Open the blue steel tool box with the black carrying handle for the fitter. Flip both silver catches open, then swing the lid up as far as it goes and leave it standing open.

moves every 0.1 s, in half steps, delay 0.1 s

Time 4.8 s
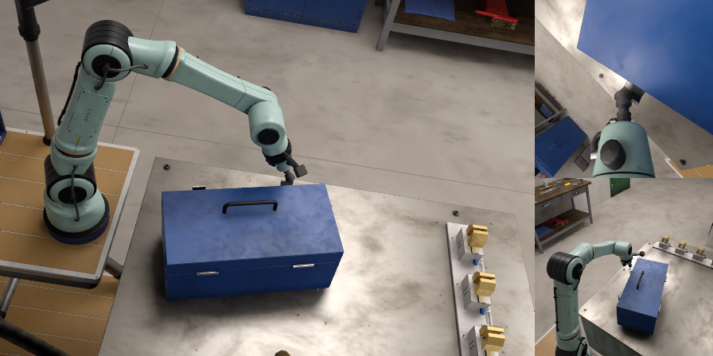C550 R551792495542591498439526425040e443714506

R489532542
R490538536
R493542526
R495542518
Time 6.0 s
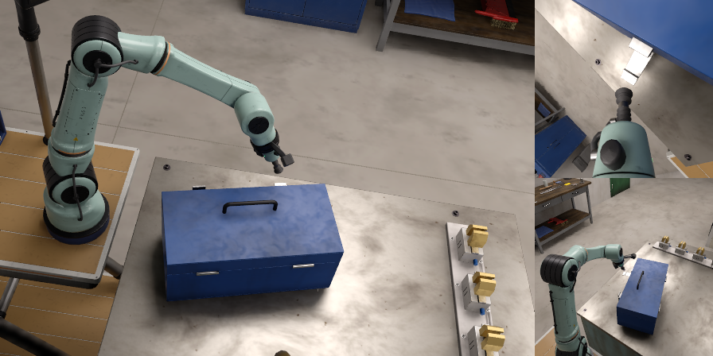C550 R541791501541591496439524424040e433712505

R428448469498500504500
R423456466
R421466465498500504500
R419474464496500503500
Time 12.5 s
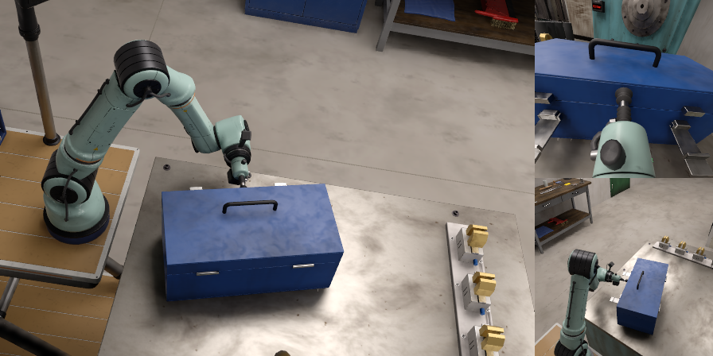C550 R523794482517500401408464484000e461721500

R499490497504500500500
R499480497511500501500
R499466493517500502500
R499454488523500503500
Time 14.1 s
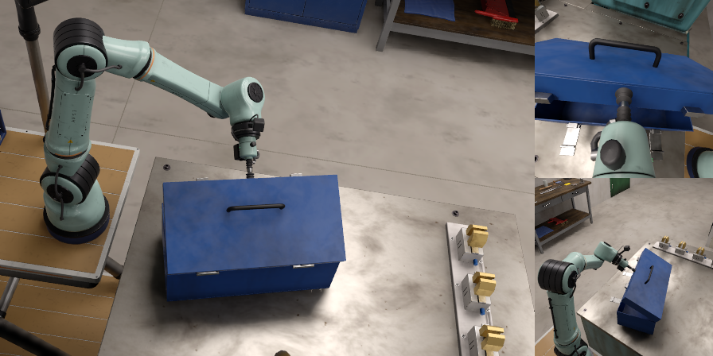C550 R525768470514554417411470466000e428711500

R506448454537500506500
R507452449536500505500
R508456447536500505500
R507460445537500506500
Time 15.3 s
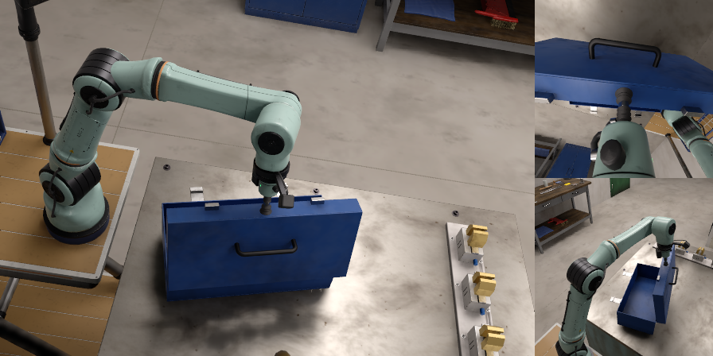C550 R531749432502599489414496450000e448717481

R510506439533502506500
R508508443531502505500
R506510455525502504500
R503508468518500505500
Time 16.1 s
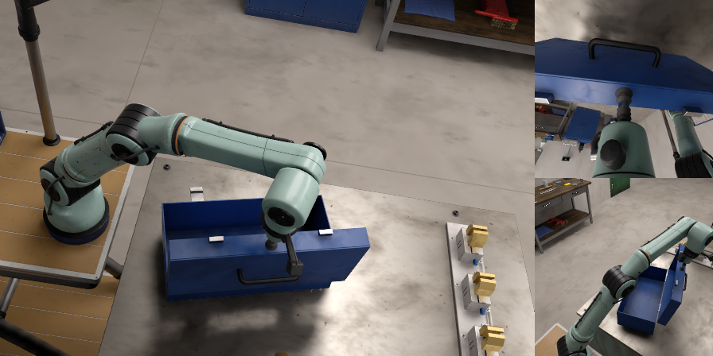C550 R534751417497598518414506450000e463730463

hold
hold
R498500504499500502500
hold
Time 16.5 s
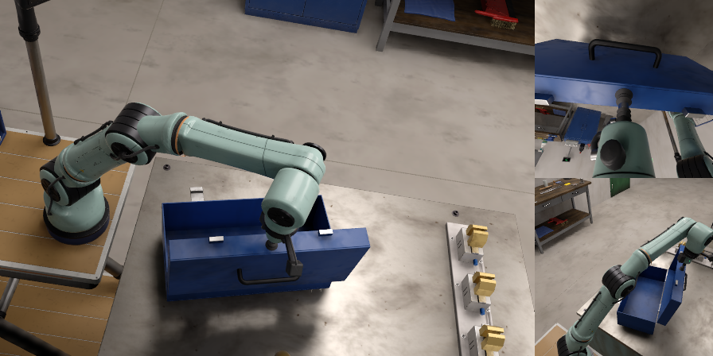C550 R534752417497598517413506450040e463729463

R497492501
R497484501
R493470501494502494500
R487458502489502487500
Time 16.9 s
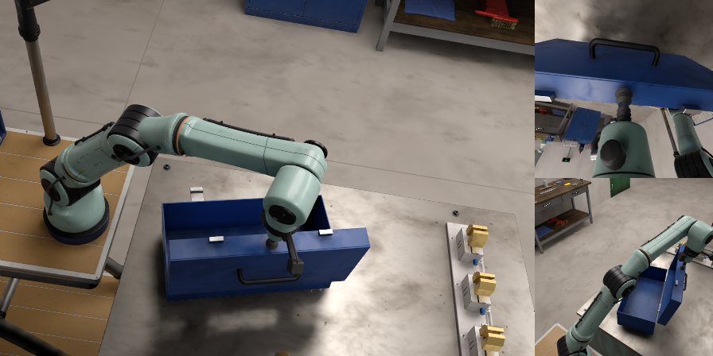C550 R533748416498599515413506451040e463729463

R474448511483502482500
R463446519479502480500
R452450527477502479500
R448462529479504480500
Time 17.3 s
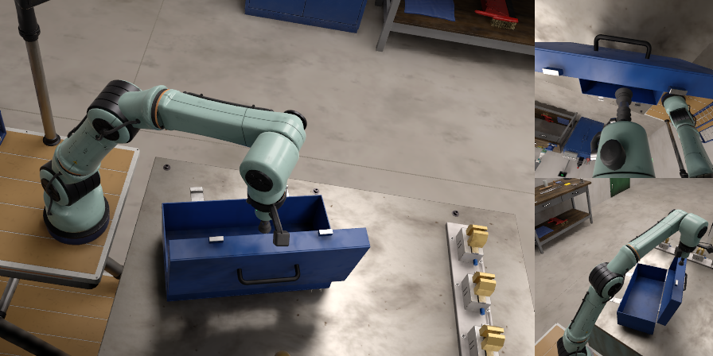C550 R526738420513599500414512451040e449719474

R455472526483504484500
R467482519490502490500
R483492511494500494500
R493496505
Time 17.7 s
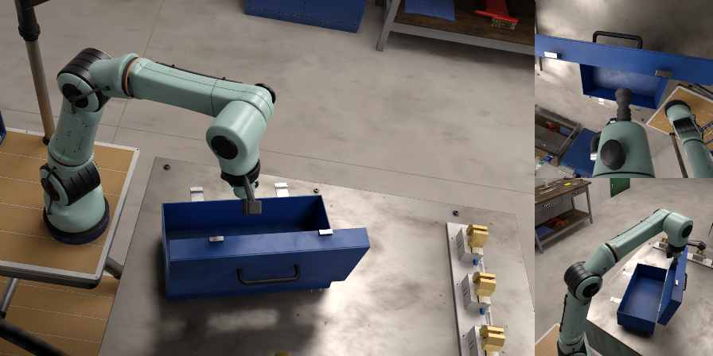C550 R519734424522597491414514451040e437713483

hold
hold
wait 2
R498496504
R497496505
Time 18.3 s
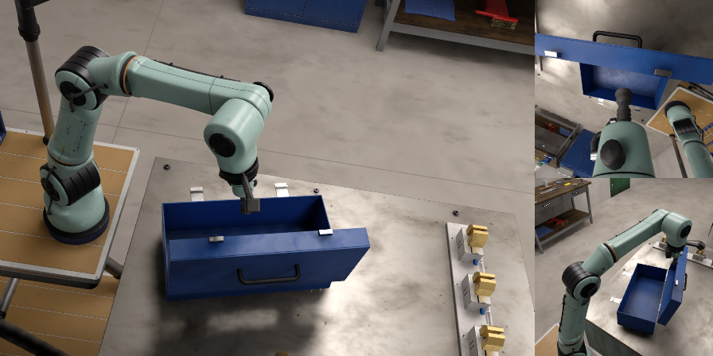C550 R519734424522597491414514451040e437713483

hold
hold
hold
hold
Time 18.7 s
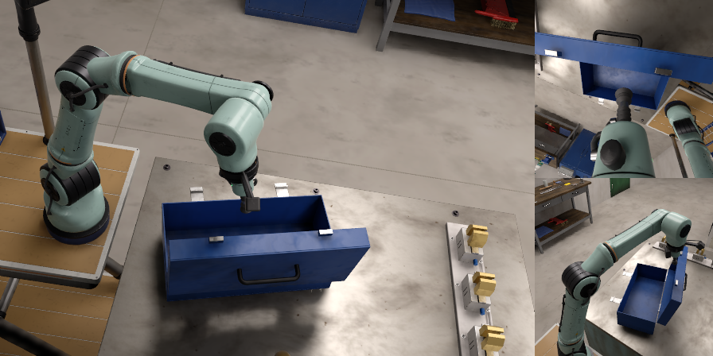C550 R519734424522597491414514451040e437713483

hold
hold
hold
hold
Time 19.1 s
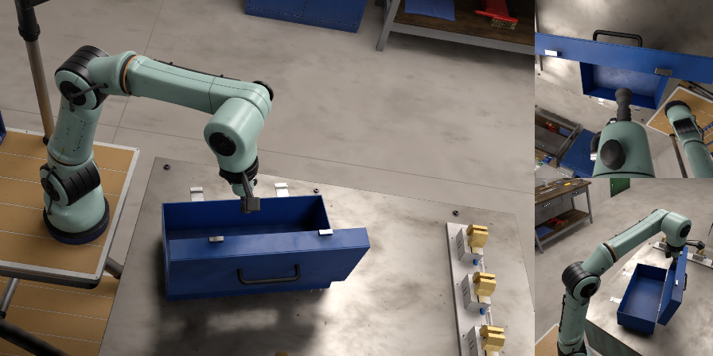C550 R519734424522597491414514451040e437713483

hold
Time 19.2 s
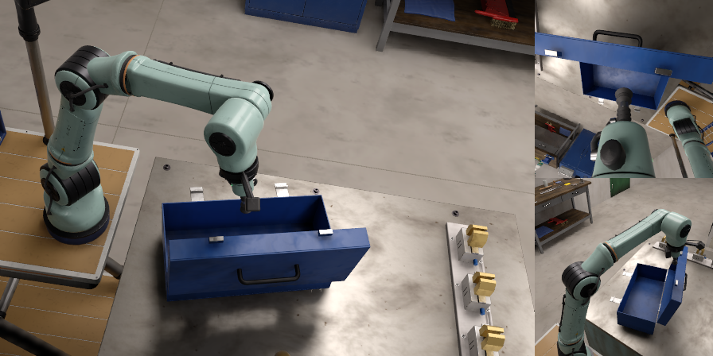C550 R519734424522597491414514451040e437713483

hold
hold
hold
hold
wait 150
done
